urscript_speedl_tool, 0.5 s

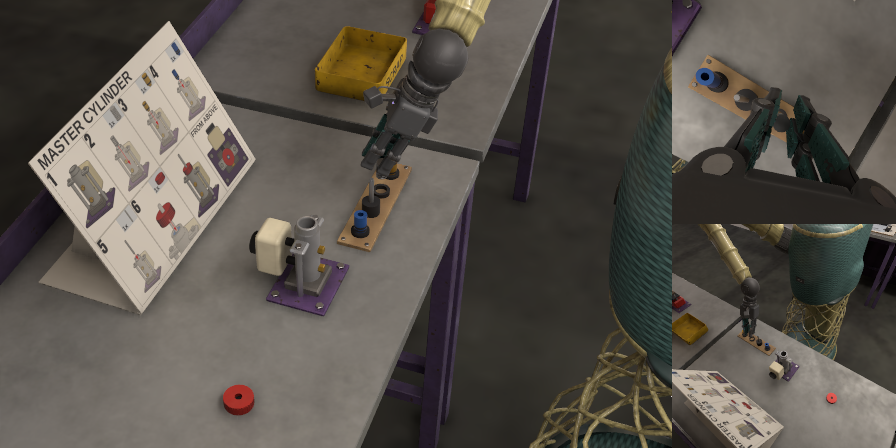R 72 1140 1432, -40 92 3, 8 0 100, 18. Base. Camera 1227, 0 67 74, 100 0 0

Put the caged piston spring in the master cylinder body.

speedl(in_tool([0.093, -0.093, -0.151, 0.06, 0.01, -0.12]), a=5)
rq_move(254)
set_base([0.000, 0.000, 0.000])
